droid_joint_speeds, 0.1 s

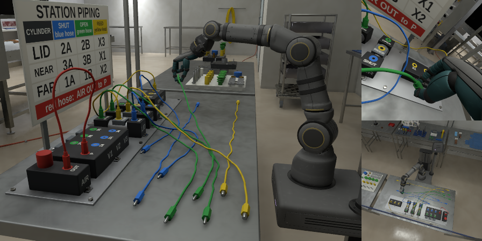R joints 25 9 2 78 11 52 -5, 540 -148 132, 12 11 -99, 95 -31 8, 0, tips 8 32 103, 15 51 106, 6 38 53. Torso joints 350. Base. Camera 293 1011 357, 19 -93 -31, -98 -20 0

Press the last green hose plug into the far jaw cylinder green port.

[-0.12, 0.56, 0.05, -0.65, 0.24, 0.01, 0.57, 1.00, 0.000, 0.000, 0.000, 0.000, 0.000, 0.000, 0.000, 0.000, 0.000, 0.000, 0.000, 0.000, 0.00]
